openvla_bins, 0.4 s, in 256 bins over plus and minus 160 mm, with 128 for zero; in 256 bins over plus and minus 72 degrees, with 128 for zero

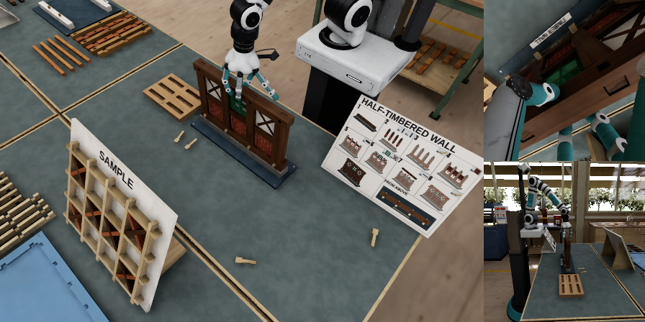R -5 -233 1056, -6 64 77, -69 53 -50, 37, tips 0 -22 145, 115 -38 127, 16 24 152, -16 24 151, -109 -35 132. Base. Camera 1007, -1 -59 -81

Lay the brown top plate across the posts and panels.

128 128 128 128 128 128 86 128 110 132 128 128 128 135 141 131 120 142 131 128 128 128 128 128 128
